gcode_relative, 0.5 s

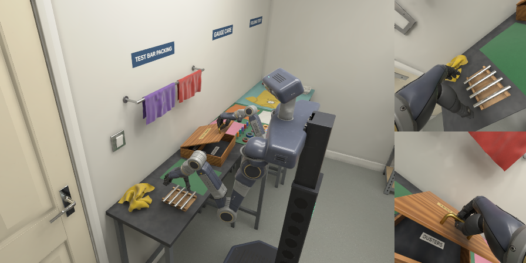R 486 -318 1000, 38 5 -92, 92 11 39, 0, tips 15 39 124, 20 49 124, 4 49 123, -12 49 122, -29 53 110. L 432 251 946, 1 -3 -100, -100 2 -1, 96, tips 15 11 123, 21 -104 124, 4 -105 125, -13 -106 122, -28 -104 102. Base. Camera -173 1129 1831, 44 -76 -48, -86 -50 1

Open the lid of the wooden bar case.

T1 G91 G1 X6.1 Y1.4 Z10.1 A-0.4 B1.9 C0.1 S0.0
T1 M100 (thumb) 0.9 0.9 -0.6
T2 G91 G1 X13.4 Y-48.4 Z15.9 A-12.3 B-5.7 C-3.0 S89.1
T2 M100 (thumb) 0.2 -7.5 1.8
T2 M100 (index) -0.1 4.6 1.1
T2 M100 (middle) 0.0 2.3 -0.1
T2 M100 (ring) 0.1 4.6 0.1
T2 M100 (little) 0.1 3.0 1.4
